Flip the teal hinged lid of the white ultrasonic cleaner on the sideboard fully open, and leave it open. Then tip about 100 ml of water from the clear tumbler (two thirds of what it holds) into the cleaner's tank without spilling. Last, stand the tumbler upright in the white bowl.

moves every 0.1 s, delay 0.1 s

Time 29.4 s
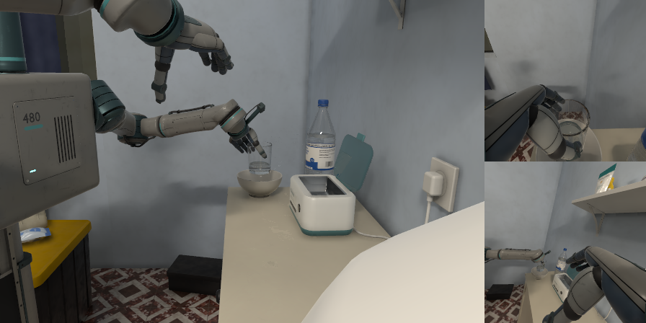C514 R483502406490578561561456566093t515490622i521603619m504605623r487605619l472601598e406485310 L518563546556578528531511406073t514493623i521400620m504409623r488409620l472409604e419546539

L500527499499500500500
L500524499
L499518499
L499513500
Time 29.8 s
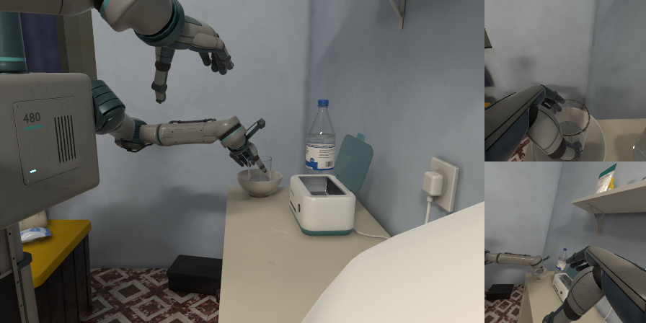C514 R483502406490578561561457566093t515490622i521603619m504605623r487605619l472601598e406485310 L518575545556578527531510406073t514493623i521400620m504409623r488409620l472409604e418549537

L499510500
L500506500
hold
hold
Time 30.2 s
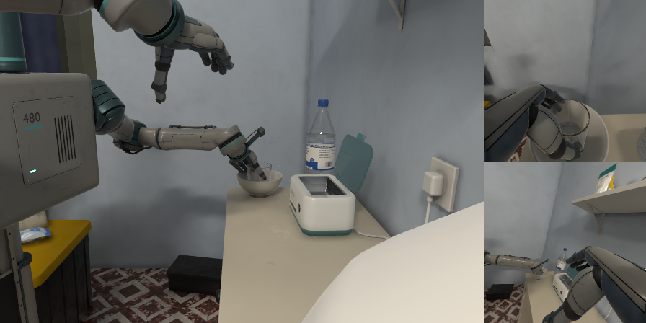C514 R483502406490578561561456566093t515490622i521603619m504605623r487605619l472601598e406485310 L518581545556578527531510406073t514493623i521400620m504409623r488409620l472409604e418550537

hold
Lt502477497i499510503m501509500
Lt499500500i501500500m499500500
Lt500502500i500501500m500498500r500498500l500498499
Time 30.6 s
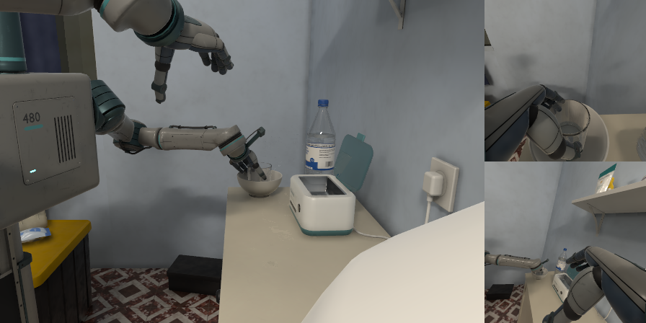C514 R483502406490578561561456566093t515490622i521603619m504605623r487605619l472601598e406485310 L518581545556578527531510406074t514493623i521399620m504409623r488409620l472409604e418550537

Lt501503500m500496500r500495500l500496498
Lt501510499i499501500m500493500r500493500l500494497
Lt501511499i499500500m500494500r500494500
Lt501506499i500499499
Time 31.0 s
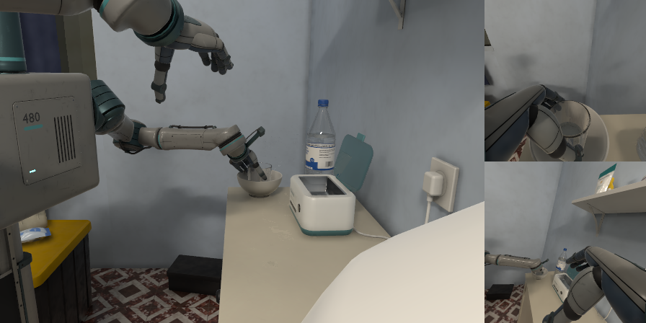C514 R483502406490578561561456566093t515490622i521603619m504605623r487605619l472601598e406485310 L518580545556578527531510406083t514499623i521398620m503405624r488404620l472406602e418550537

Lt501501500
Lt500498500i500499499m501500499
Li500499500
L500497500
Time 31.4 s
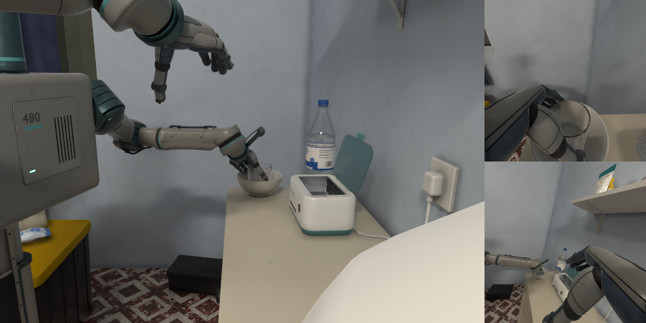C514 R483502406490578561561456566093t515490622i521603619m504605623r487605619l472601598e406485310 L518580545556578527531510406091t515505622i521397619m504401623r488400620l472403601e418550537

L500491500
L500486500i500503501e501499500
L500484500i500505502
L499481499
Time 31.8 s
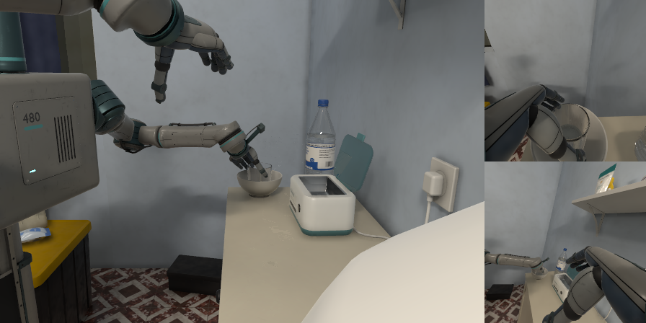C514 R483502406490578561561456566093t515490622i521603619m504605623r487605619l472601598e406485310 L518577545556578527531510406090t515504622i521397619m504401623r488400620l472403601e418550537

L497475498
L493468496
L489462494
L487462493
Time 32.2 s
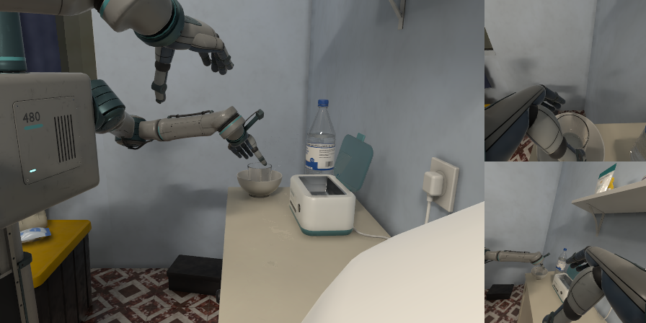C514 R483502406490578561561456566093t515490622i521603619m504605623r487605619l472601598e406485310 L516566544556578527531510406088t515504622i521401621m504401623r488400620l472403601e418546538

L487465494e500491503
L489471495
L492478496
L495486497
